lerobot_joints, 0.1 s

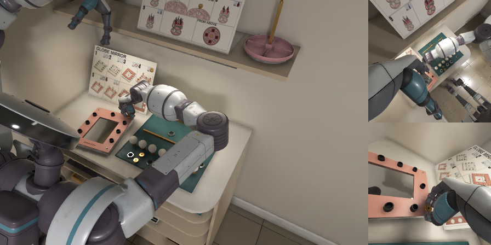R joints 124 21 -100 95 86 -44 7, 727 169 48, 1 0 -100, 36 93 0, 23, tips 22 38 152, 34 83 154, 9 80 154. L joints 162 39 -88 82 132 -115 45, 574 153 588, -67 0 -74, -71 27 65, 119, tips 21 14 152, 30 -130 154, 6 -130 154. Torso joints 353. Base. Camera -89 -512 1017, 65 28 -70, 42 -91 3
{"right_j1.pos": 124.0, "right_j2.pos": 21.4, "right_j3.pos": -99.7, "right_j4.pos": 95.0, "right_j5.pos": 85.9, "right_j6.pos": -44.0, "right_j7.pos": 6.5, "right_grip.pos": 19, "right_thumb_x.pos": 22.0, "right_thumb_y.pos": 37.7, "right_thumb_z.pos": 152.2, "right_index_x.pos": 33.6, "right_index_y.pos": 82.6, "right_index_z.pos": 153.7, "right_middle_x.pos": 9.0, "right_middle_y.pos": 80.0, "right_middle_z.pos": 153.6, "left_j1.pos": 162.5, "left_j2.pos": 38.7, "left_j3.pos": -88.1, "left_j4.pos": 82.1, "left_j5.pos": 132.2, "left_j6.pos": -115.3, "left_j7.pos": 45.5, "left_grip.pos": 100, "left_thumb_x.pos": 21.4, "left_thumb_y.pos": 13.6, "left_thumb_z.pos": 151.9, "left_index_x.pos": 29.9, "left_index_y.pos": -129.6, "left_index_z.pos": 153.6, "left_middle_x.pos": 5.8, "left_middle_y.pos": -130.2, "left_middle_z.pos": 154.5, "t1.pos": 353.3, "forward.pos": 0.0, "left.pos": 0.0, "turn_left.pos": 0.0}

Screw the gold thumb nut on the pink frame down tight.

{"right_j1.pos": 118.5, "right_j2.pos": 20.4, "right_j3.pos": -92.0, "right_j4.pos": 89.1, "right_j5.pos": 97.8, "right_j6.pos": -51.3, "right_j7.pos": -20.0, "right_grip.pos": 25, "right_thumb_x.pos": 21.0, "right_thumb_y.pos": 31.8, "right_thumb_z.pos": 153.2, "right_index_x.pos": 33.6, "right_index_y.pos": 82.8, "right_index_z.pos": 154.7, "right_middle_x.pos": 8.9, "right_middle_y.pos": 83.2, "right_middle_z.pos": 154.3, "left_j1.pos": 162.5, "left_j2.pos": 38.6, "left_j3.pos": -88.1, "left_j4.pos": 81.8, "left_j5.pos": 132.2, "left_j6.pos": -115.4, "left_j7.pos": 45.4, "left_grip.pos": 100, "left_thumb_x.pos": 21.4, "left_thumb_y.pos": 13.5, "left_thumb_z.pos": 151.9, "left_index_x.pos": 29.9, "left_index_y.pos": -129.6, "left_index_z.pos": 153.6, "left_middle_x.pos": 5.8, "left_middle_y.pos": -130.1, "left_middle_z.pos": 154.5, "t1.pos": 351.9, "forward.pos": 0.0, "left.pos": 0.1, "turn_left.pos": 0.0}
